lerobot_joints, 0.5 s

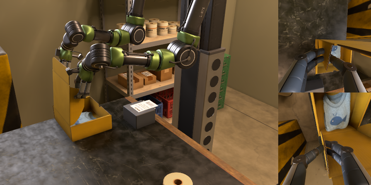R joints -8 7 101 -35 -95 -81, 570 -206 1063, 33 13 -94, 1 99 14, 0, tips 0 -8 144, 12 6 146, -12 6 146. L joints -12 11 91 50 -80 94, 577 2 1064, 26 -24 -94, -9 -97 22, 0, tips 0 8 144, 12 -7 146, -12 -7 145. Torso joints 840. Base. Camera 990 1053 1612, -51 -74 -44, -82 57 0
{"right_j1.pos": -7.8, "right_j2.pos": 6.6, "right_j3.pos": 101.4, "right_j4.pos": -34.8, "right_j5.pos": -95.1, "right_j6.pos": -80.6, "right_grip.pos": 0, "right_thumb_x.pos": 0.0, "right_thumb_y.pos": -8.3, "right_thumb_z.pos": 144.4, "right_index_x.pos": 11.5, "right_index_y.pos": 5.6, "right_index_z.pos": 146.4, "right_middle_x.pos": -11.5, "right_middle_y.pos": 6.2, "right_middle_z.pos": 145.6, "left_j1.pos": -12.3, "left_j2.pos": 11.3, "left_j3.pos": 91.3, "left_j4.pos": 50.4, "left_j5.pos": -79.6, "left_j6.pos": 93.9, "left_grip.pos": 0, "left_thumb_x.pos": 0.0, "left_thumb_y.pos": 7.7, "left_thumb_z.pos": 144.1, "left_index_x.pos": 11.5, "left_index_y.pos": -7.5, "left_index_z.pos": 145.9, "left_middle_x.pos": -11.5, "left_middle_y.pos": -6.9, "left_middle_z.pos": 145.5, "t1.pos": 839.7, "forward.pos": 0.0, "left.pos": 0.0, "turn_left.pos": 0.0}

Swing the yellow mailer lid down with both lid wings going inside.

{"right_j1.pos": -10.4, "right_j2.pos": -1.1, "right_j3.pos": 106.5, "right_j4.pos": -35.3, "right_j5.pos": -92.1, "right_j6.pos": -62.5, "right_grip.pos": 0, "right_thumb_x.pos": 0.0, "right_thumb_y.pos": 11.1, "right_thumb_z.pos": 133.6, "right_index_x.pos": 11.5, "right_index_y.pos": -10.7, "right_index_z.pos": 138.1, "right_middle_x.pos": -11.5, "right_middle_y.pos": -6.8, "right_middle_z.pos": 139.5, "left_j1.pos": -16.3, "left_j2.pos": -0.1, "left_j3.pos": 99.3, "left_j4.pos": 49.4, "left_j5.pos": -58.8, "left_j6.pos": 93.4, "left_grip.pos": 0, "left_thumb_x.pos": 0.0, "left_thumb_y.pos": -10.2, "left_thumb_z.pos": 133.9, "left_index_x.pos": 11.5, "left_index_y.pos": 7.6, "left_index_z.pos": 138.4, "left_middle_x.pos": -11.5, "left_middle_y.pos": 7.5, "left_middle_z.pos": 138.4, "t1.pos": 839.6, "forward.pos": 0.0, "left.pos": 0.0, "turn_left.pos": 0.0}
